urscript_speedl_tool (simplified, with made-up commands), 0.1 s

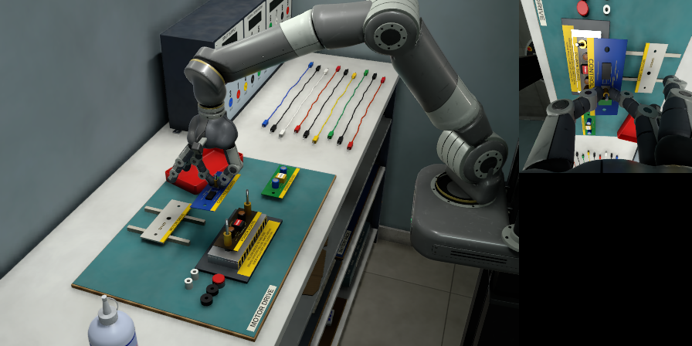R -111 797 1182, 1 100 0, -93 1 36, 5, tips 0 -15 176, 30 104 173, 0 14 178, -30 97 176. Base. Camera 992, -1 55 83, 100 1 0

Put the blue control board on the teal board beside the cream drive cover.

speedl(in_tool([-0.012, 0.205, 0.065, 0.00, 0.00, 0.00]), a=5)
rq_move(255)
set_thumb([0.000, 0.000, 0.000])
set_index([0.000, 0.000, 0.000])
set_middle([0.000, 0.000, 0.000])
set_ring([0.000, 0.000, 0.000])
set_base([0.000, 0.000, 0.00])
